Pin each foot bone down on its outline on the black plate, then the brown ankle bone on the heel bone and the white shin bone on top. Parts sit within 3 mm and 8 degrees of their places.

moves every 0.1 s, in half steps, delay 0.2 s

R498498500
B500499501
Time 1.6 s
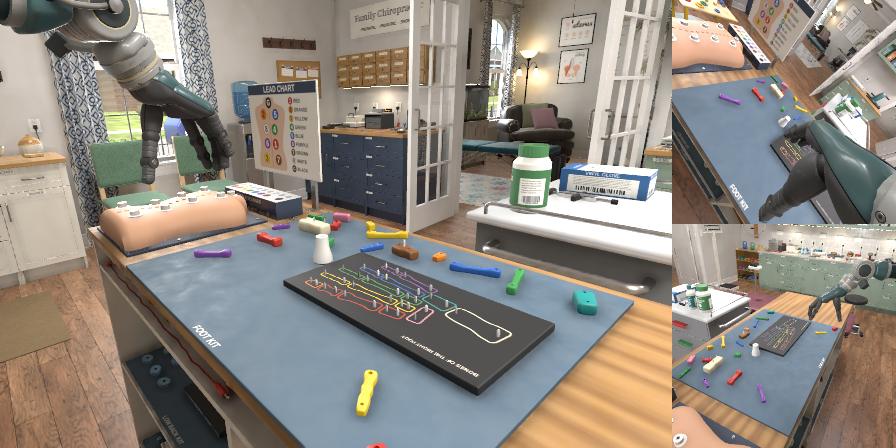C518 R441525399500600499546501589096t515488623i521606624m504606625r487607622l472604602e384476310

B501495504
B502489509
R500502502 B503483514
B504477518
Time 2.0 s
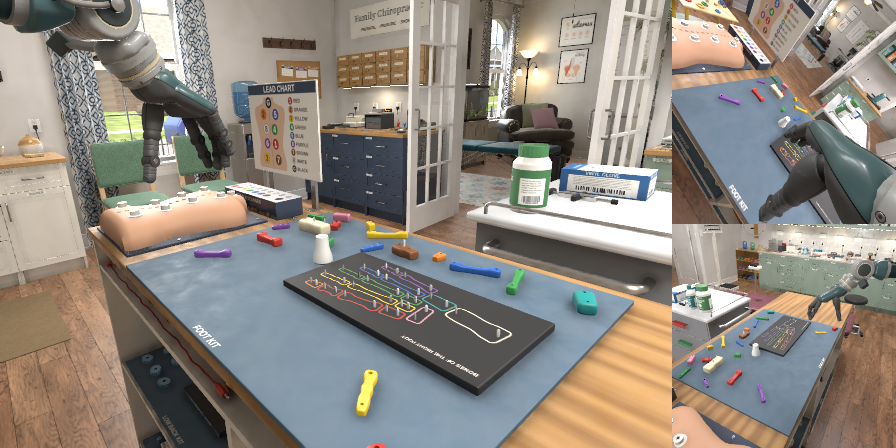C518 R442525400500600499545501589096t515488623i521606624m504606625r487607622l472604602e385476310

B505473522
B506469525
B507465528
B507461531
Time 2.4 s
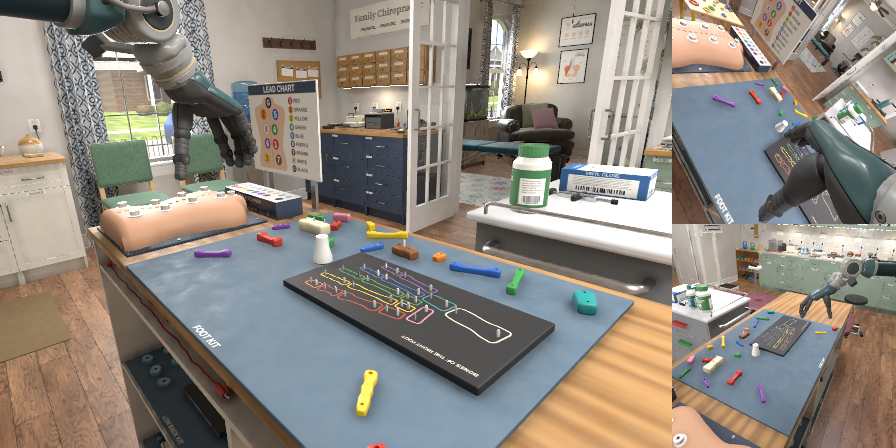C518 R449526405500600499541501591096t515488623i521606624m504606625r487607622l472604602e397476312

B508459534
B509457535
B509456536
B509455537
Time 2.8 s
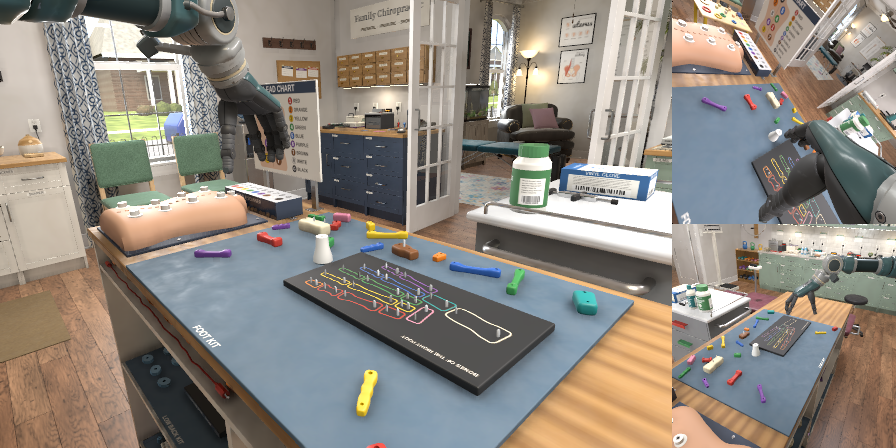C518 R462526415500600499532501595096t515488623i521606624m504606625r487607622l472604602e418476319

B509454538
B509454537
B509456536
B508458534
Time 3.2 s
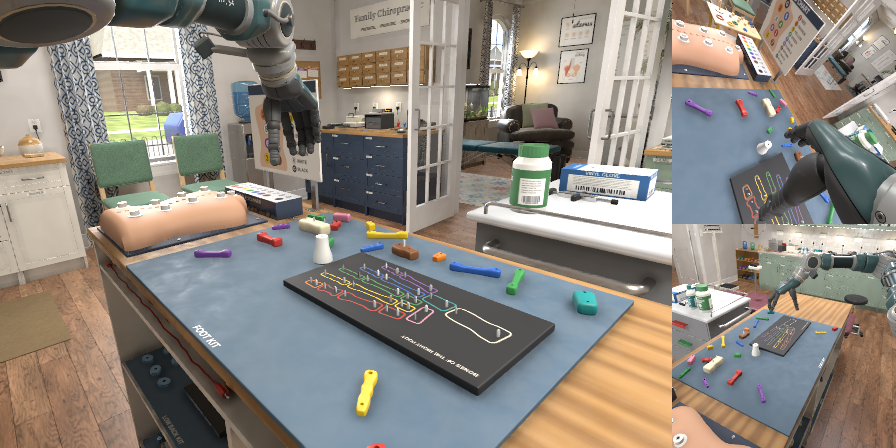C518 R477525432500600499520501598096t515488623i521606624m504606625r487607622l472604602e444476329

B508460532
B507463530
B506467527
B505471524
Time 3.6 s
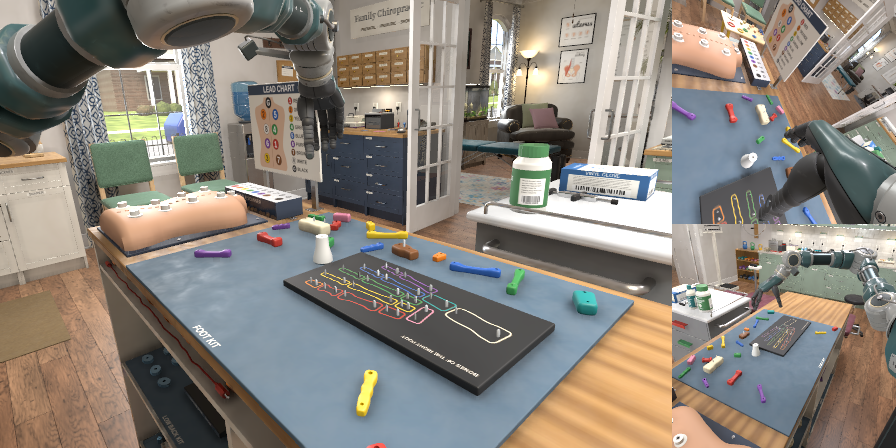C518 R489525446500600499510501600096t515488623i521606624m504606625r487607622l472604602e466476341

B505476520
B504481516
B502486512
B501491507
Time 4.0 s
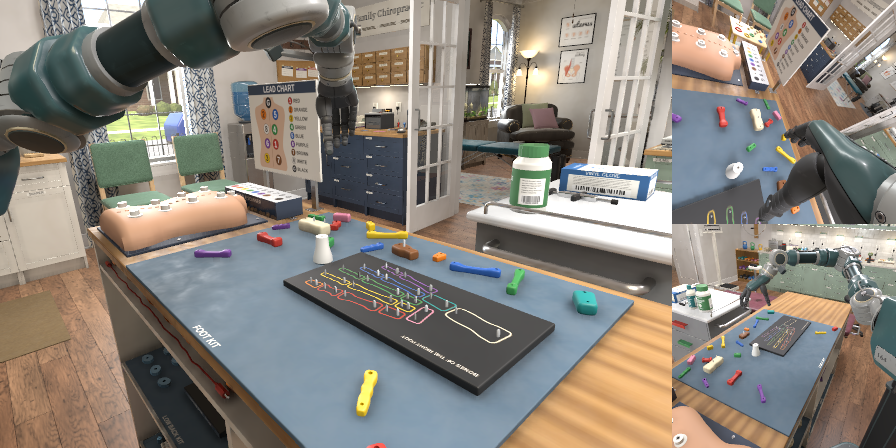C518 R495526457500600499503501600096t515488623i521606624m504606625r487607622l472604602e481476350

hold
hold
hold
hold
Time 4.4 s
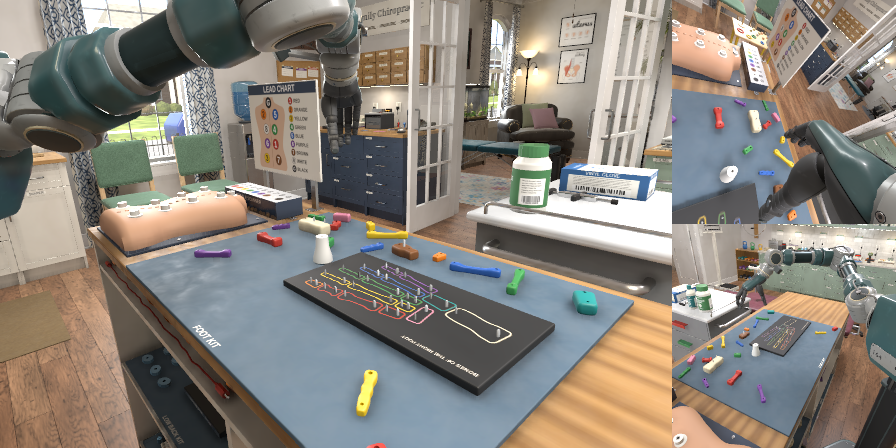C518 R497526460500600499501501600096t515488623i521606624m504606625r487607622l472604602e486476354

hold
hold
Ri499500500m500493500r500499500
Ri497500500m500467494r500480501l501492504
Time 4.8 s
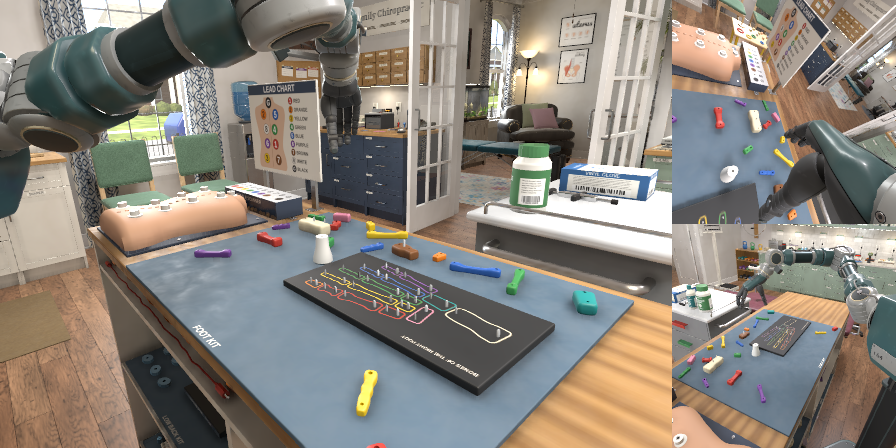C518 R497526459500600499501501600096t515488623i521606624m504606625r487607622l472604602e485476354

Ri495500500m501444473r501448487l503463506
Ri495500500m502449457r502437457l507439486
Rm501472460r502458447l506446460
Rm501492479r502486460l505473456
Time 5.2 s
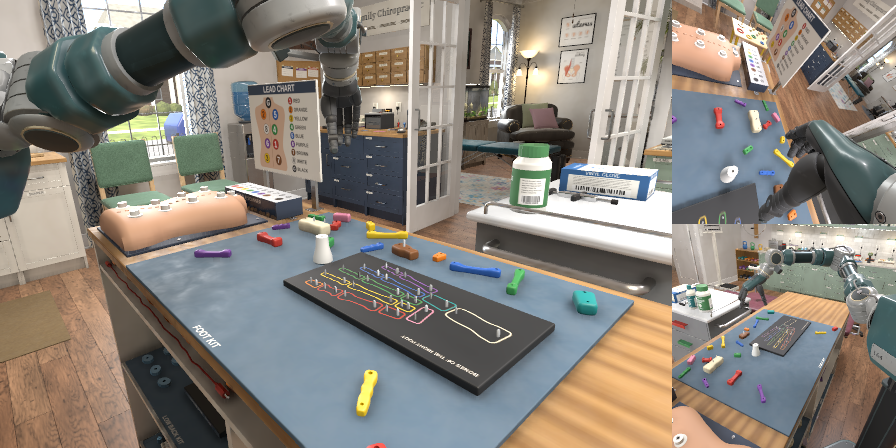C518 R497525460500600499501501600079t515488623i517605624m505560610r488568617l473580609e485476354

Rm501498493r501499487l501496474
Rm500499494r500500498l500500491
Rm500500495r500500498
Rl500500498
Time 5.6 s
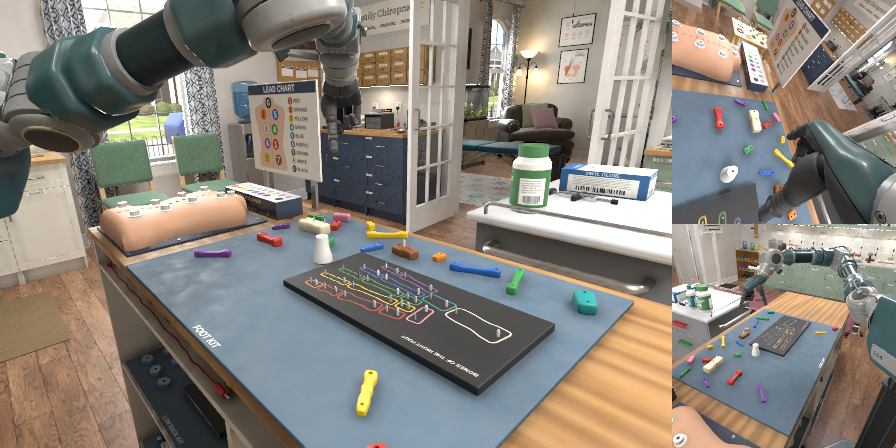C518 R497526459500600499501501600072t515488623i515605624m506544579r490540569l479539564e485476354

Rl500500498
Rr500500499
Rr500500499l500500498
hold
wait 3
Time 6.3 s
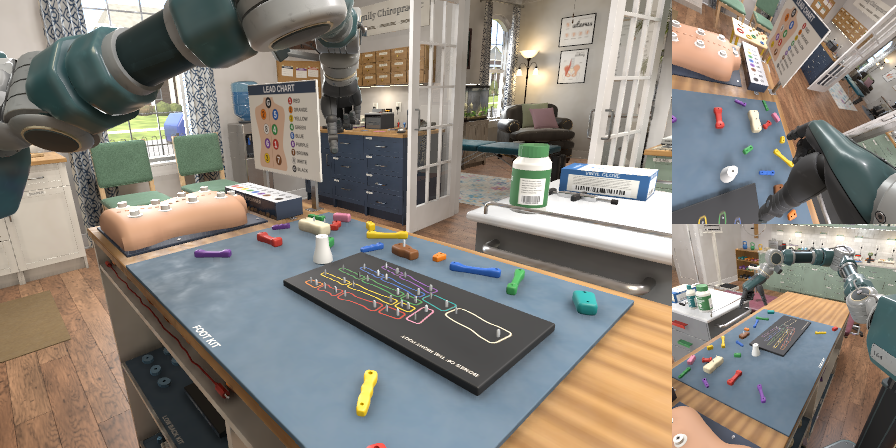C518 R497526459500600499501501600072t515488623i515605624m506544574r490540566l478538560e485476354

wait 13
Rt500502501i500494502
R498506500t500507502i500487502
R498526500t500512501i500484501
R500550502500498500500t500513501i500488500
R508566510500492500500t500510500i500491500
R517570521500486500500i500489500
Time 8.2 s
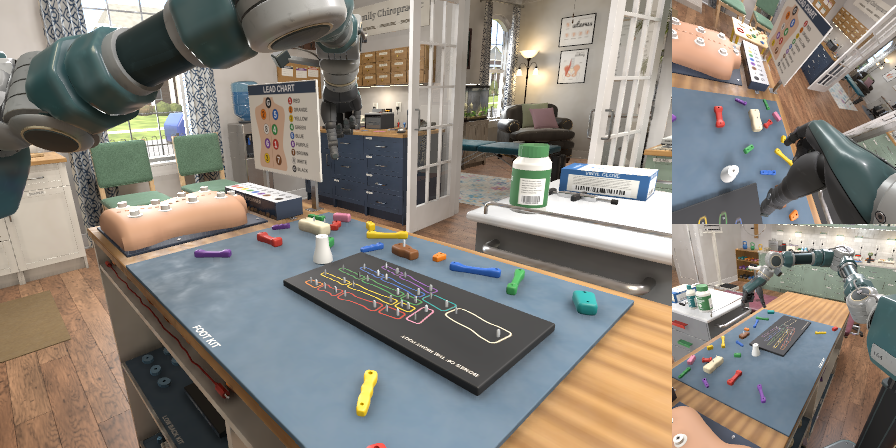C518 R497530460500600499501501600056t515496624i515590626m506544574r490540566l478538560e486476354

R527572527500482500500i500489500
R531574531500478500500t500501498i500489500
R533574533500474500500t500507499
R535572533502474498500t500510500i500494500
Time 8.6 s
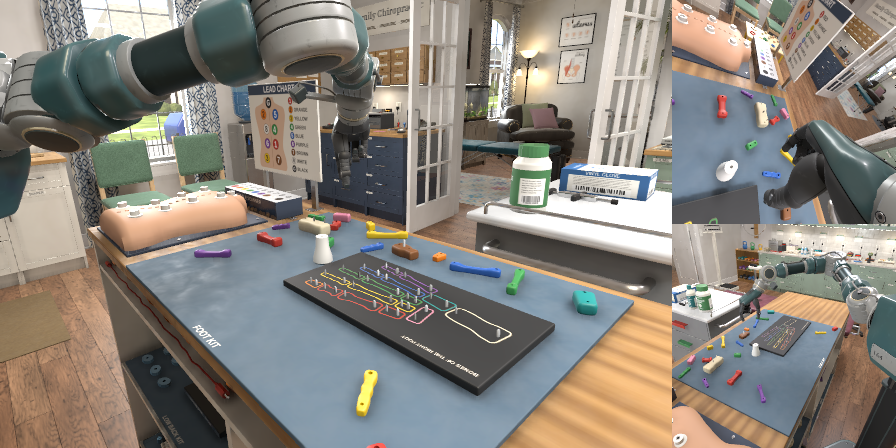C518 R502545464500600499490501599041t515504625i515578626m506544574r490540566l478538560e489482359

R537572531502474498500t500511500i500495500
R537572529500474500500t500511500
R533572527500476500500t500511500
R527568521502480498500t500503500i500495499l500501499
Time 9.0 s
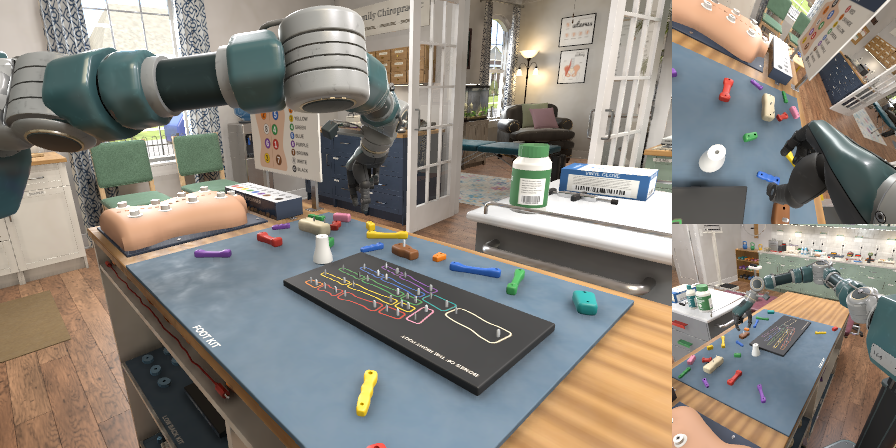C518 R510562471500600499470501595027t515515625i515570626m506544574r490540566l478538560e494492372

R518556513502488498500t500510498i501487497m500500498r500500498l501501498
R508540504500494498500t500503500i500501500m500500501r499500500l501500500
R500520500t500502500m500500501r500500501
R498504498m500500501r500500501l500500501
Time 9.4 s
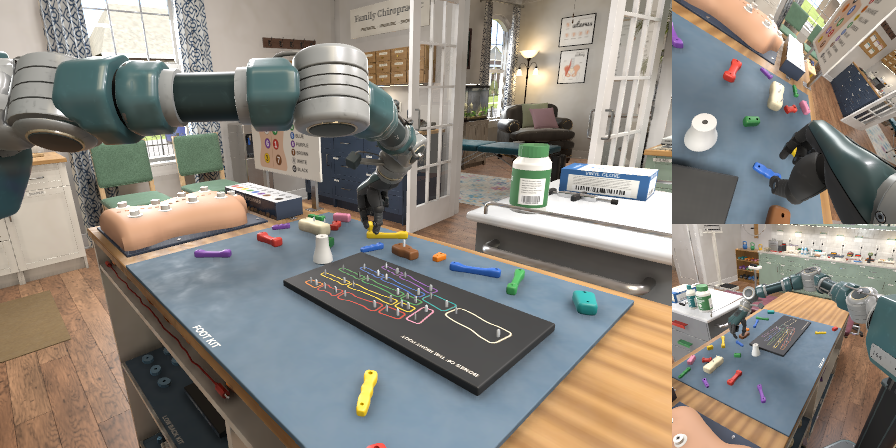C518 R516576475500600499458501591013t515525624i516562624m506544573r490540565l479539559e495500384

hold
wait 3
R496496496
R494496496
hold
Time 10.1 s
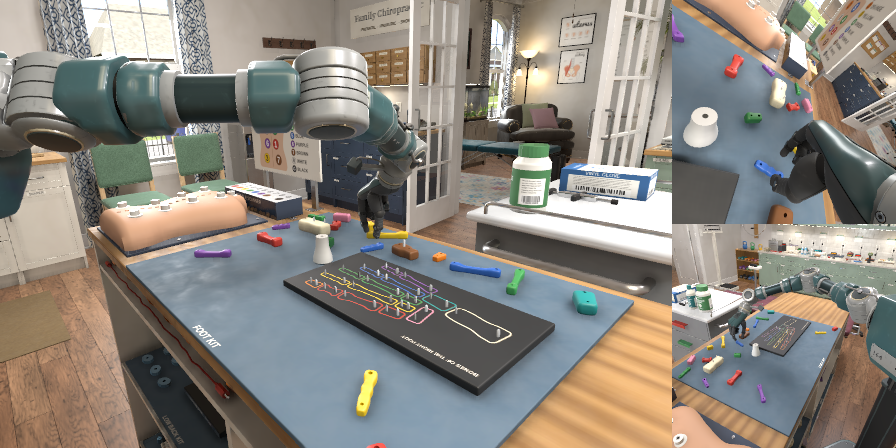C518 R516578475500600499458501591017t515525624i516569626m506544574r490540566l479539560e495501385

hold
hold
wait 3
R498512498500502500500t500505500i499495500
R496526496500504500500
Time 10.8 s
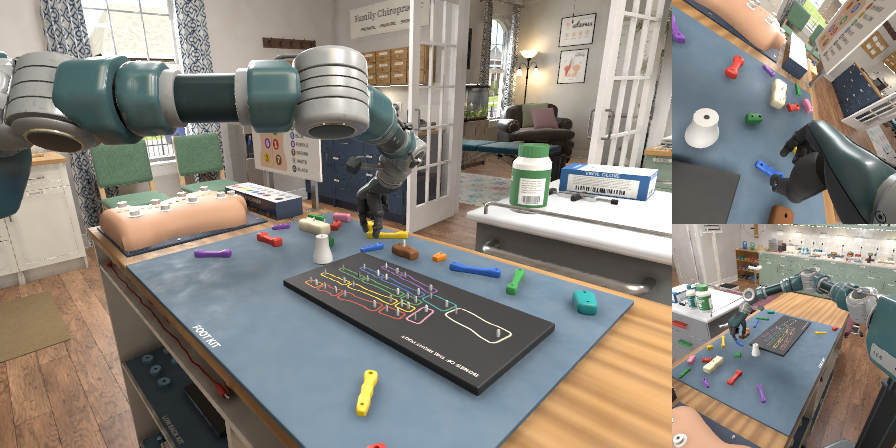C518 R516577475500600499458501591017t515525624i516569626m506544574r490540566l479539560e495501385

R496536496t500505500i500494500
R496536496t500504500i501494500
R498528498t500503500i501494500
R498516498500502498500t500503500i501494500
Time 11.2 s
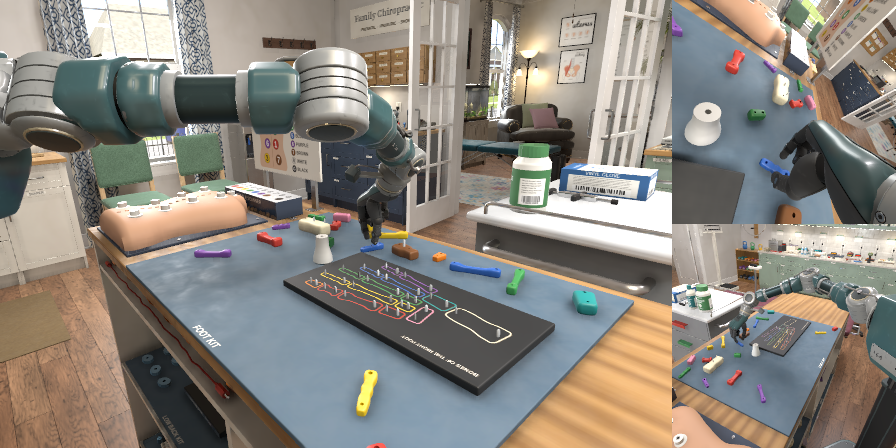C518 R516581475500600499460501591011t515529624i515565626m506543574r490540566l479539560e495502386

R496506498t500504500i501494500
Rt500499500i501494500
Rt500503499i500495498
Rt501508497i501491496m500500498r500500498l500500498
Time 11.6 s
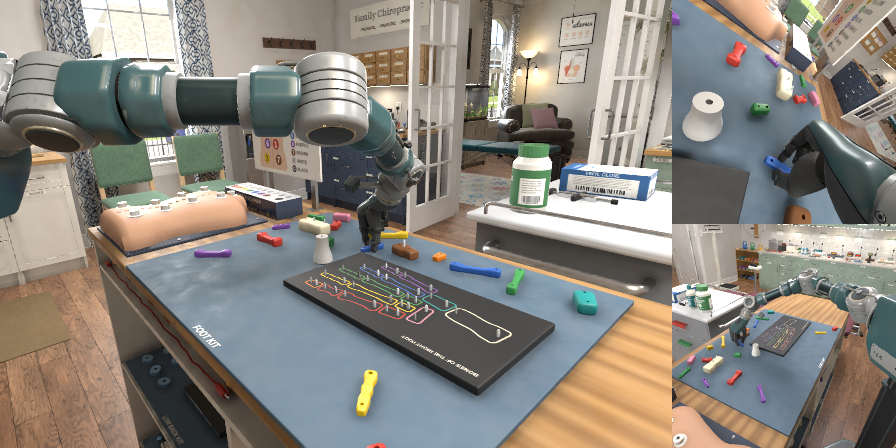C518 R515587475501600499460501592004t515532624i516559626m506543574r490540566l479539560e495503387

R498502496t501514496i502487494m500500497r500500497l501500497
Rm500500497r500500497
Rm500500497r500500497l501501497
Rt501511497m500500497r500500497
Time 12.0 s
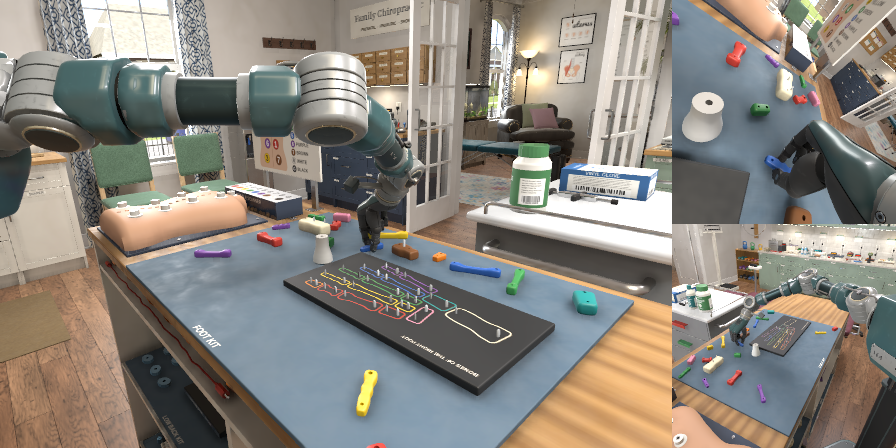C518 R515587475500600499460501592002t515533624i516557625m506544573r490540565l479539558e495503387

R498498496m500500497r500500497l500500498
R498488496500502500500m500500497r500500497l500500498
R496470494500506500500
R494448490500516500500m500500497r500501497l500501498
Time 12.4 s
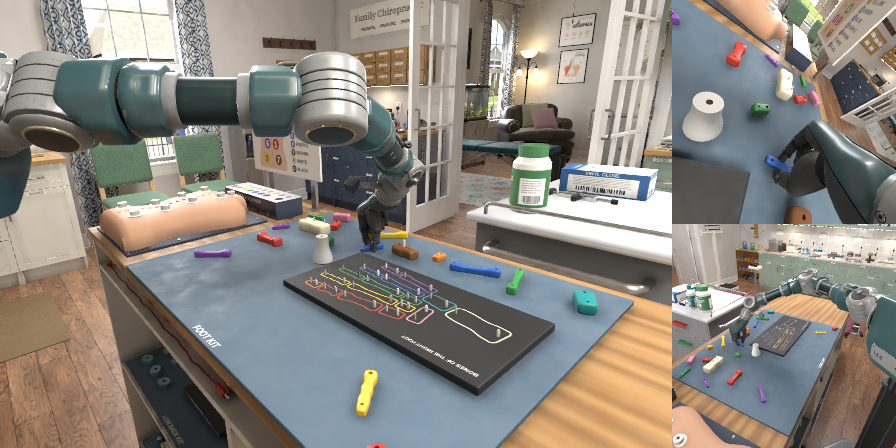C518 R515587475500600499460501592002t515534624i516557625m506544569r490540561l479540555e495503387

R495436482500528500500
R495446474500540500500
R495464470500544500500m500500497r500501498l500501498
R495480472500542500500
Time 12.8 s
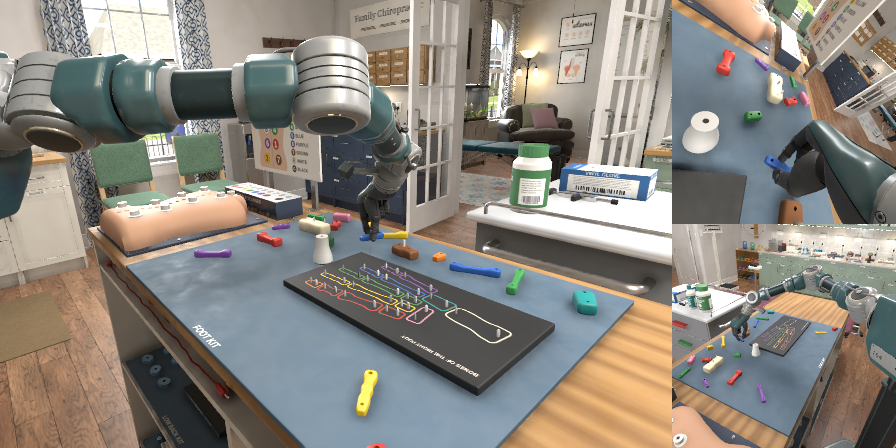C518 R515577473500600499472501596002t515534624i516557625m506544566r490541558l479541553e495497380

R497494472500540500500
R499500472500538500500m500501499r499502499
R499500470500534500500
R497498472500530500500e493474486
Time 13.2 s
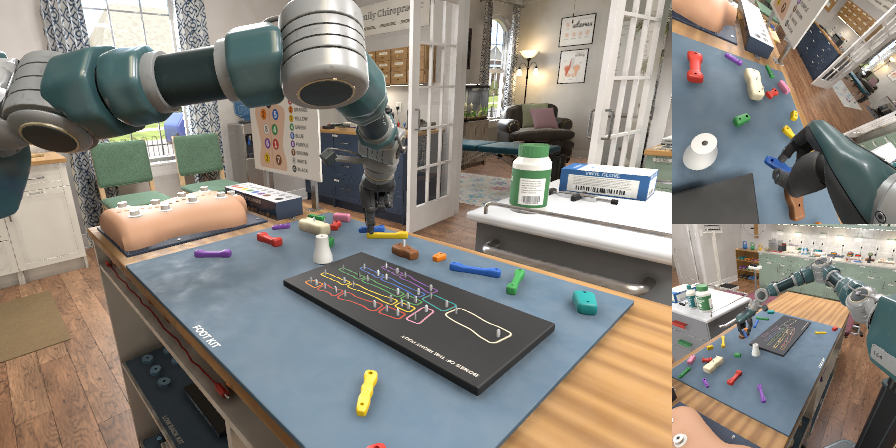C518 R515573467501600499503501600002t515534624i516557625m506544563r490542556l478542551e493489371

R497498472500528500500
R497498472500528500500
R497498472500528500500
R495500470500528500500
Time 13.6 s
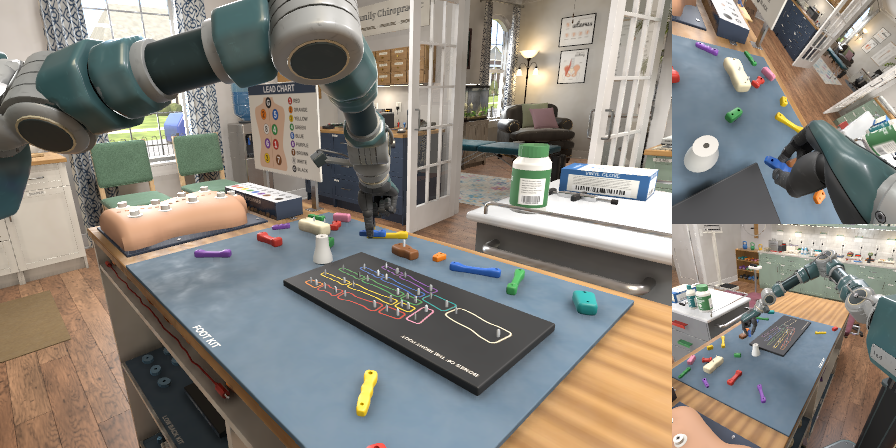C518 R515573461500600500523500597002t515534624i516557625m506545563r490543556l478542551e491481368

R495500468500528500500
R495500462500530500500
R496500456500534500500
R494500448500540500500
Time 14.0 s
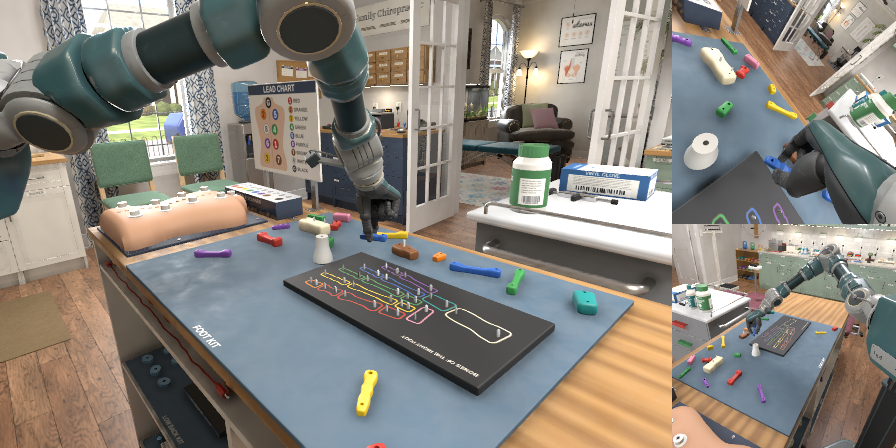C518 R514573454500600500545500589002t515534624i516557625m506545563r490543556l478542551e489476366

R492502442500544500500
R490510442500542500500
R490520450498534500500
R493522468498520500500
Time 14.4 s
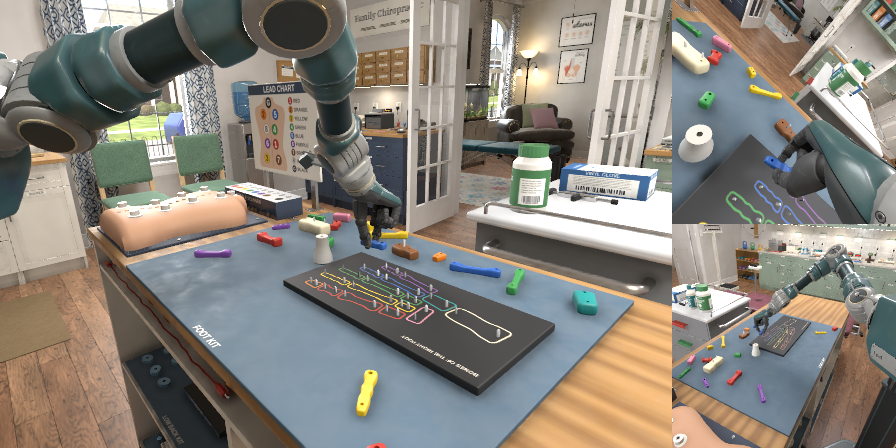C518 R514572445500600500565500576002t515534624i516557625m506545563r490543556l478542551e487476357

R497518486500510500500
R498510498
R496504500
hold
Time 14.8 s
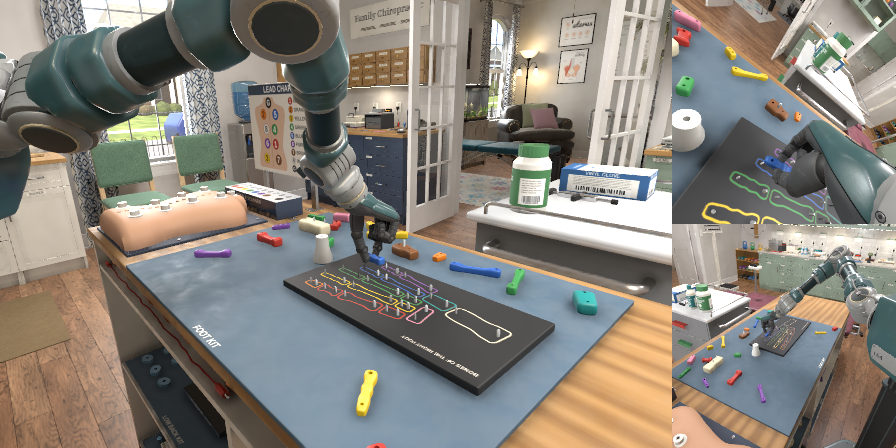C518 R512577436500600500580500560002t515533624i516557625m506545563r490543556l478542551e486478354

hold
hold
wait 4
R500500502
hold
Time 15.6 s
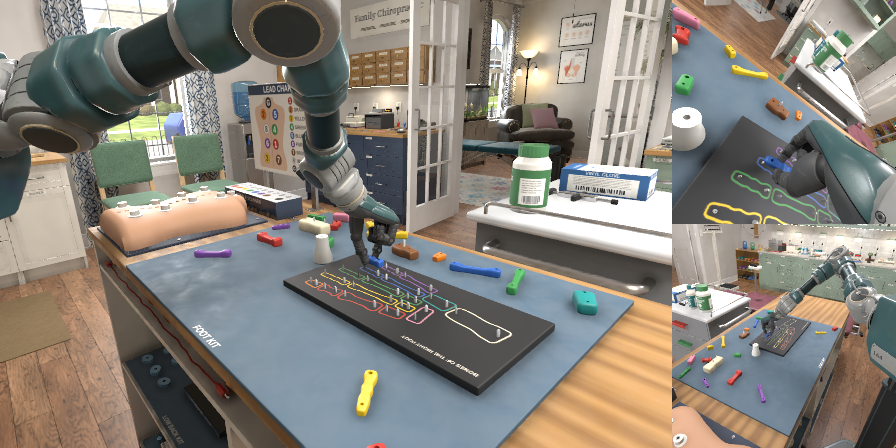C518 R512577436500600500580500560002t515533624i516557625m506545563r490543556l478542551e486478354

hold
hold
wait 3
R496500500500502502500
R496502502500504504500
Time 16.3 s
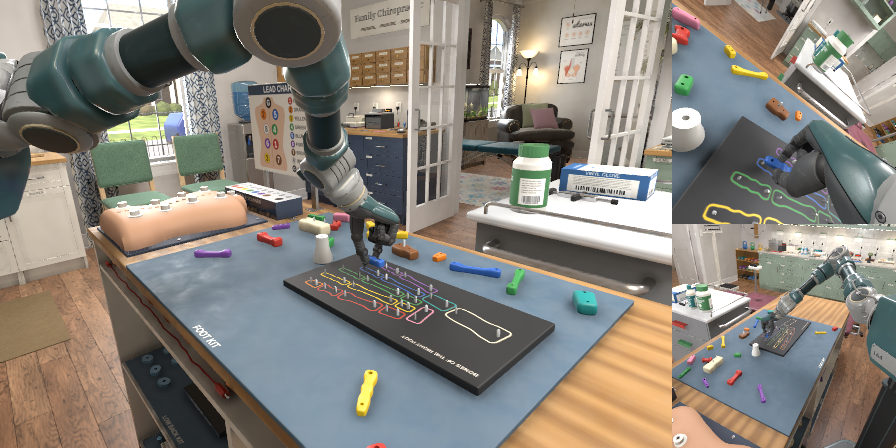C518 R512577436500600500580500560002t515533624i516557625m506545563r490543556l478542551e486478355

R496504502
R498506502
R498506500
R498508500
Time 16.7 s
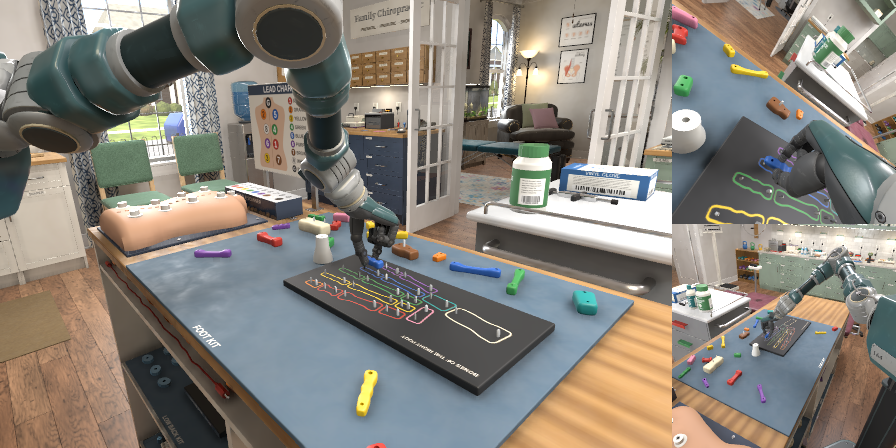C518 R512578436498600500581502559002t515533624i516557625m506545563r490543556l478542551e487478355

R496508500
R496508500
R498508500
R498510500
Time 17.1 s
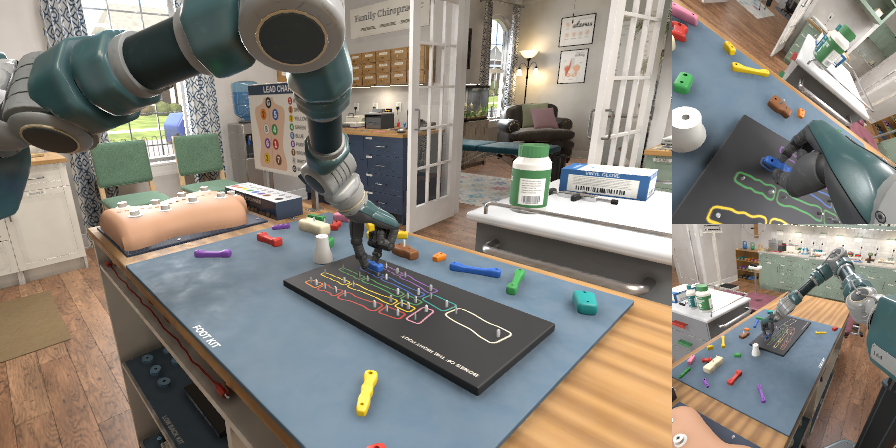C518 R512580437498600500581501559002t515534624i516557625m506545563r490543556l478542551e487479356

R498508500
hold
hold
hold
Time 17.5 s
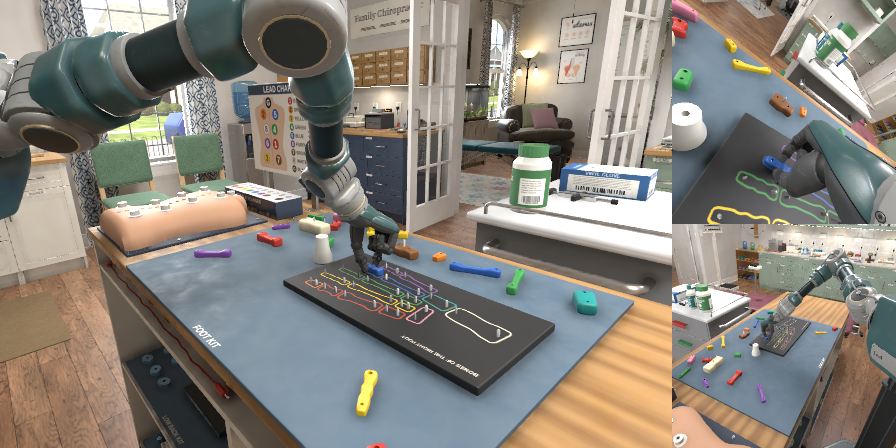C518 R512582437498600500581502559003t515533624i516557625m506545563r490543556l478542551e488480357

Rt501506498i501494498
R498500498t500499500i500499500
Ri500501500
R498496500t500499500i500502500
R496484502t500498500i500502500
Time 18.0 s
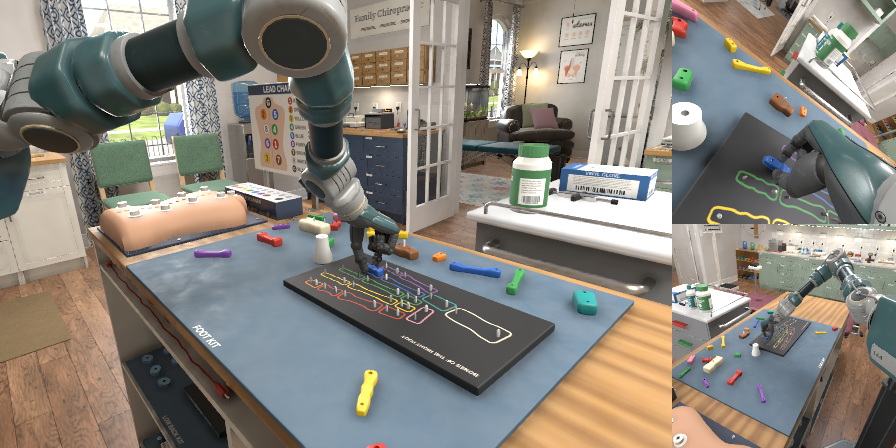C518 R512582436498600500581501559004t515532624i516558625m506545563r490543556l478542551e488481357

R494468510t500497500i500503500
R487460534500498500500t500492500i499509500m500498503r500498504l500499503
R478460561t500494500i499509500m500499504e511514520
R469476591500496500500m500499508r500498507l501498506e524538549
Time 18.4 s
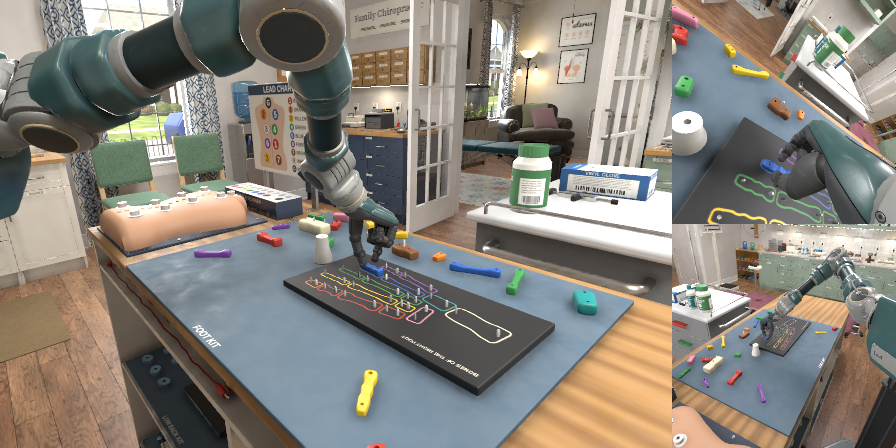C518 R512577438499600500581501559008t515529624i516561625m506545563r490543556l478542551e487479356

R464490611500494500500m500501505e529556571
R462498619500494500500i500501500m500500503r500500504l500500503
R462498619500494498500m500500502r500500502l500500502
R460498617500494498500m500500502r500500502l500500502
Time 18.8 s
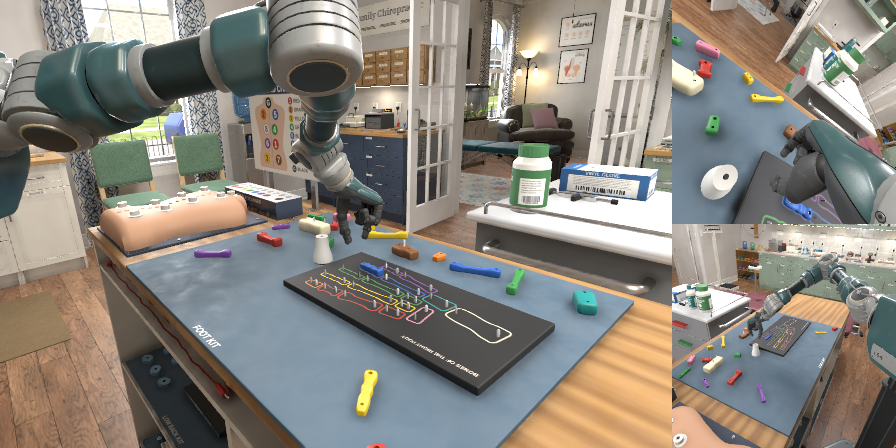C518 R506573455498600500579502561017t515524624i515569625m507544570r490541562l479539556e492486366

R460498617500494498500m500500502r500500502
R462498617500494498500m500500502
R462498615502494498500m500500502
R460496615502494498500e476550603
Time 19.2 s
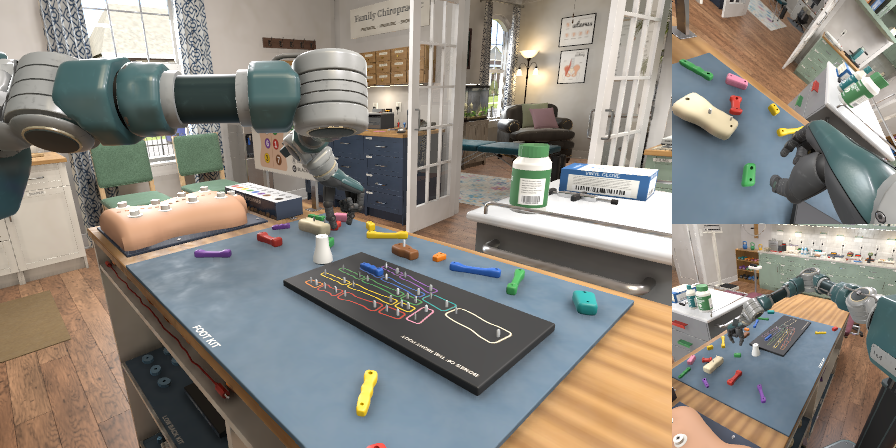C518 R499573482499600499577502564017t515524624i515569625m507544572r490541565l478539559e495501386

R460496615502494498500m500500501
R462494617502494498500
R462498615500494498500
R462496615500496498500
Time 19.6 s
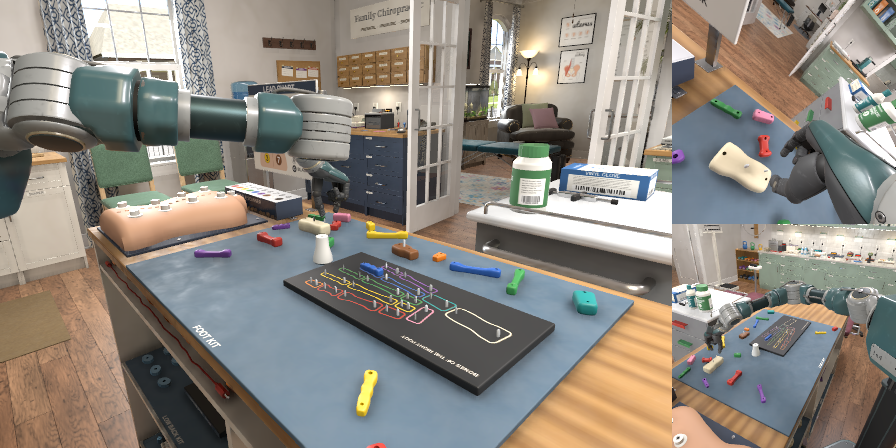C518 R490573511499600499573501568017t515524624i515569625m507543574r490541566l478540559e490513409

R462498611502496498500
R466506597504496498500
R473514577502496498500e433508572
R486518546e454502546
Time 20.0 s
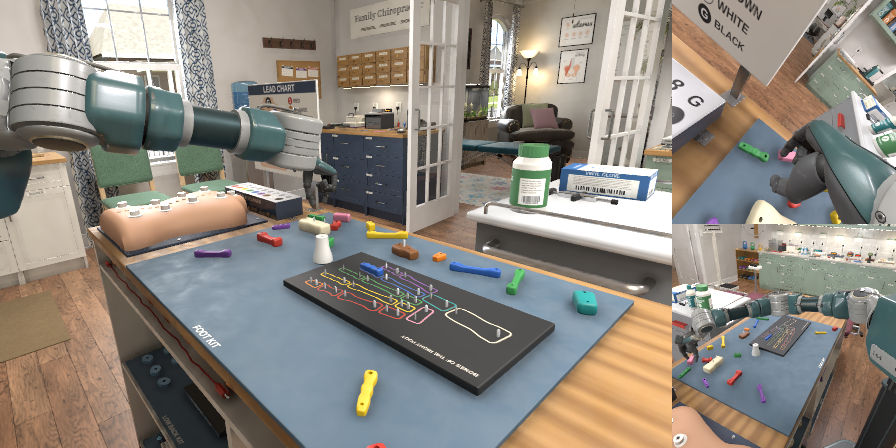C518 R482574536500600499571501570017t515524624i515569625m507543574r490541566l478540559e477519433

R495518518
R500512502
hold
hold
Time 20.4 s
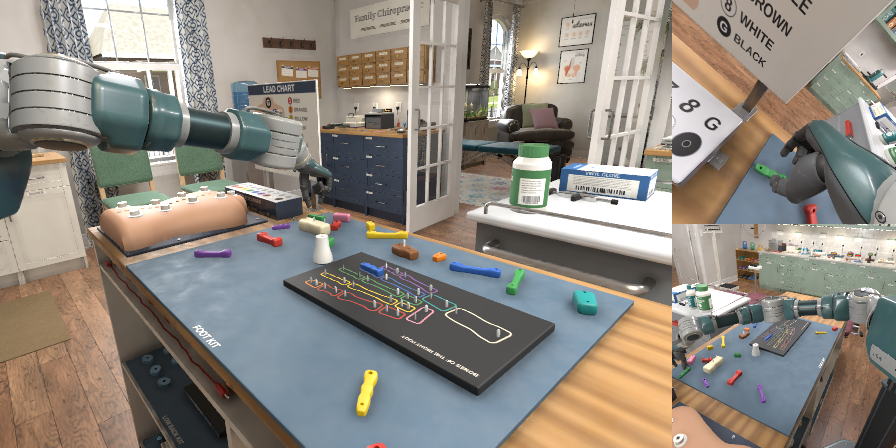C518 R480578545500600498570501571017t515524624i515569625m507543574r490541566l478540559e467520443

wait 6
R498498496
hold
hold
hold
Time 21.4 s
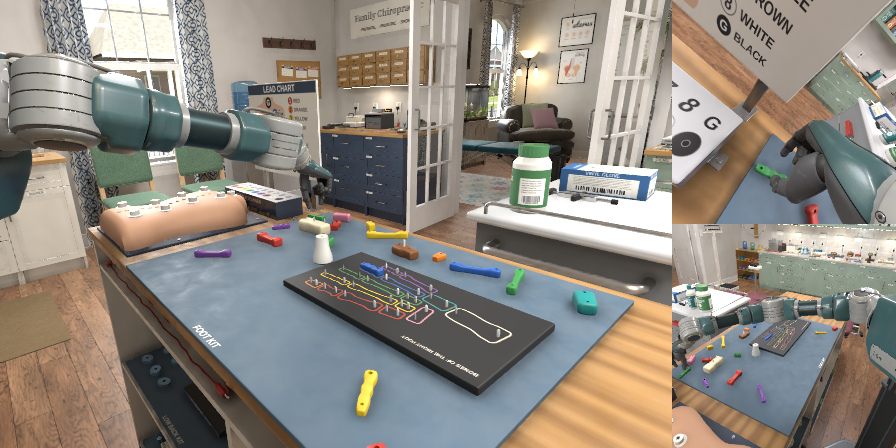C518 R480578545501600499570500571017t515524624i515569625m507543574r490541566l478540559e467520443

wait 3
R498490496t500501500i500498500
R498482496502498500500t500505499i500494499m500500499r500500499
R494476498502496500500t500502500i500498500m500500501r500499500
R492478498500494500500t500502500i500497500
R488496498500490500500t501506499i501494499m500500499r500500499l501500499
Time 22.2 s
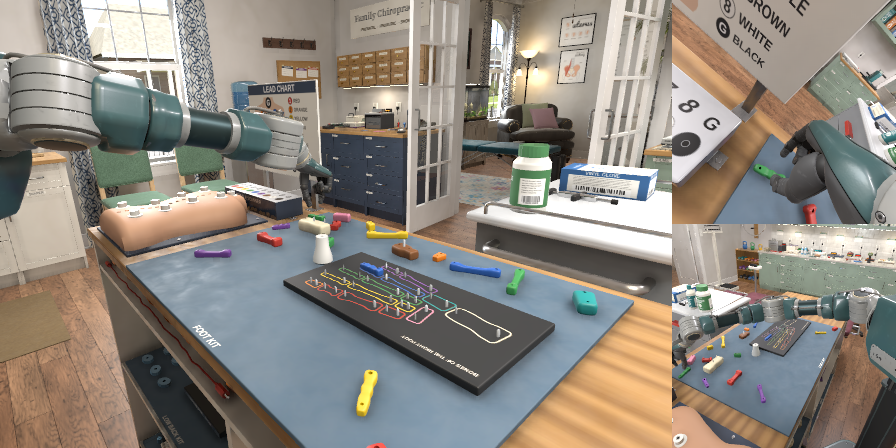C518 R480577545501600499570500572015t515525624i515567625m507543573r490541566l478540559e468520443

R488514498502488500500t500500501i500501500m499500500r500500501l501500500
R490520498r500500501
R494516496
R496508498t500499500
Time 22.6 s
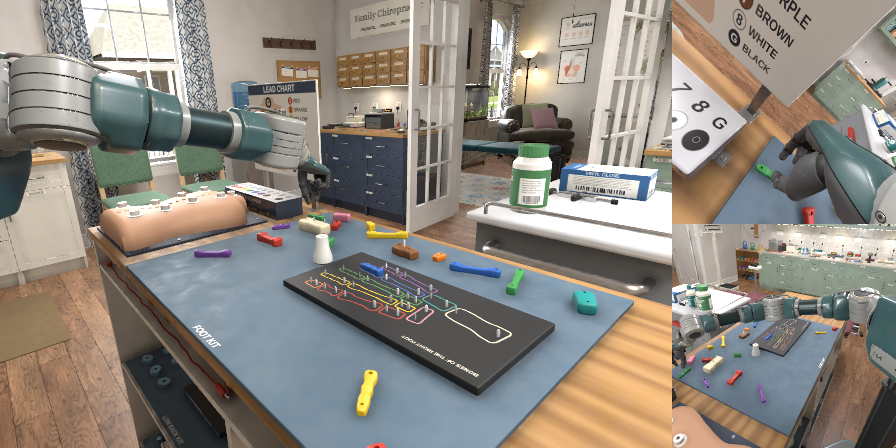C518 R478576545500600500565500576008t516530624i516563625m507543573r490540565l479540559e469520442

R498502498500498500500
hold
hold
hold
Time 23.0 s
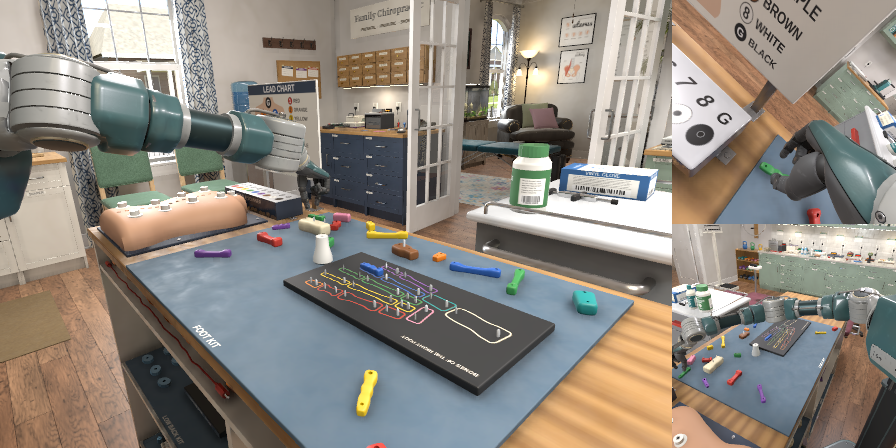C518 R478579545500600500564500577013t515527625i515567625m506543574r490540566l479540559e469521442

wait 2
R496508496
R496518496500502502500
R498524498
R498522498
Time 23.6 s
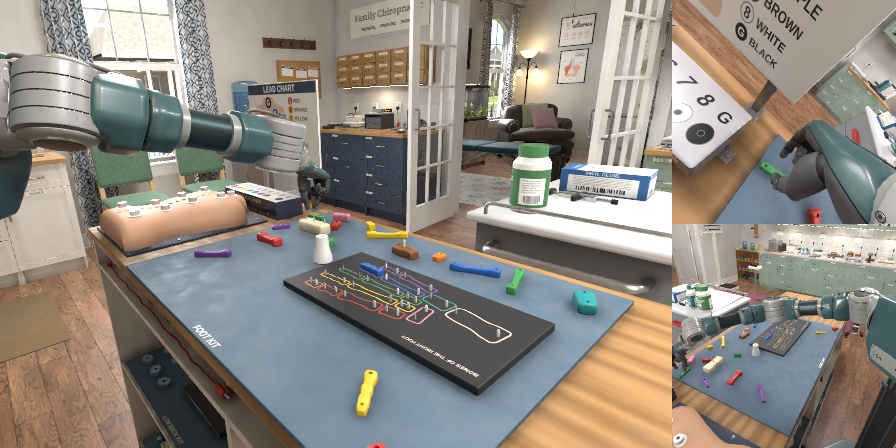C518 R478579545500600500563500577013t515527625i515567625m506543574r490540566l479540559e469521441

R498512498
hold
hold
hold
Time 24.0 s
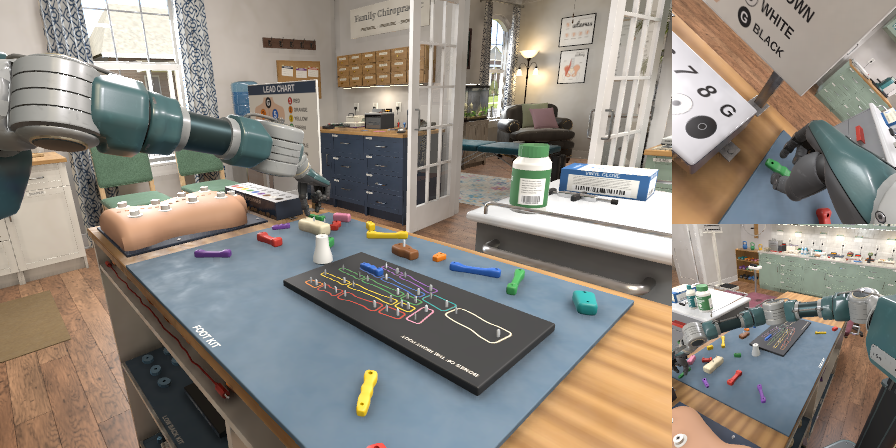C518 R478584545499600500564500577013t515527625i515567625m506543574r490540566l479540559e468523442

R498502498
R498508498
R498510498
R496510498
R496508496
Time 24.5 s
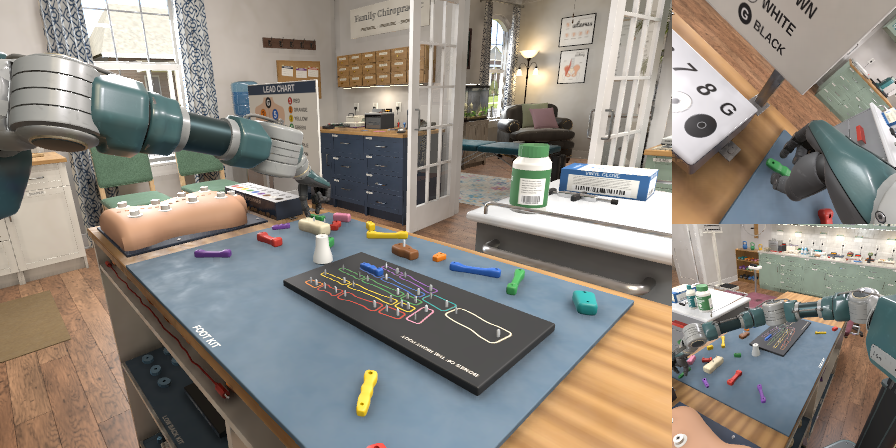C518 R478585545499600500564500577013t515527625i515567625m506543574r490540566l479540559e467524442

hold
hold
hold
R498498498t500505500i500497500
Rt500506500i500496500
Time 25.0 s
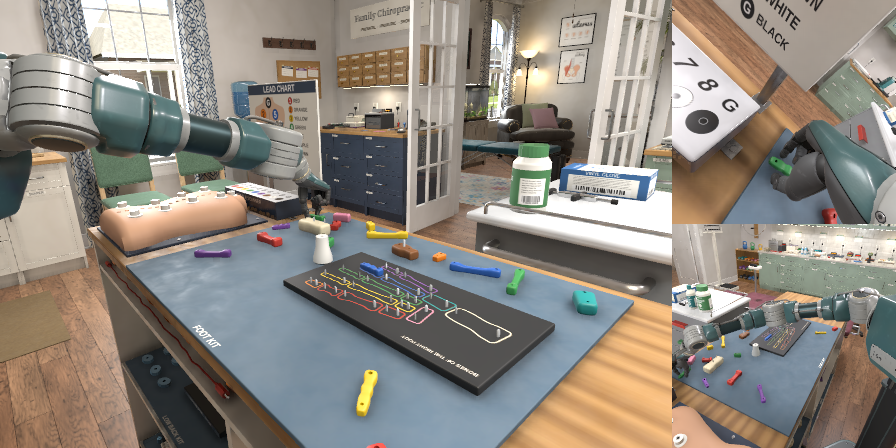C518 R477587545499600500564500577013t515527625i515567625m506543574r490540566l479540559e467525442

Ri500496500
Rt500505500i500495500
Rt500505500i500495500
Rt500505500i500495500
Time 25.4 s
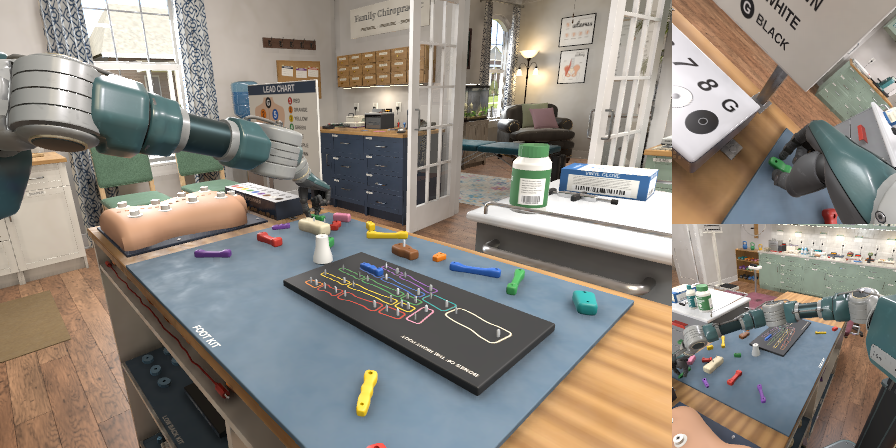C518 R477587545499600500564500577006t515532625i516563625m506543574r490540566l479540559e467525442

Rt500502499i500498499
Rt501506498i501493498m500500499r500500499
Rt501511496i502489496m501500497r500500497l500500497
Rt501513496i502488496
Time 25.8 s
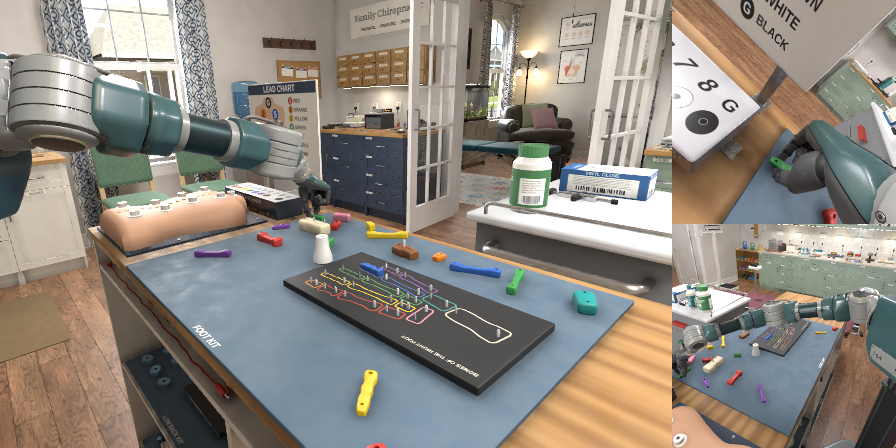C518 R477587545499600500564500577002t515534625i516561626m506543574r490540566l479540559e467525442

Rt501514496i502487496m500500497r500500497
Rm500500497r500500497l501501498
Rm500500497l501501498
Rm500500497r500500497l501501498
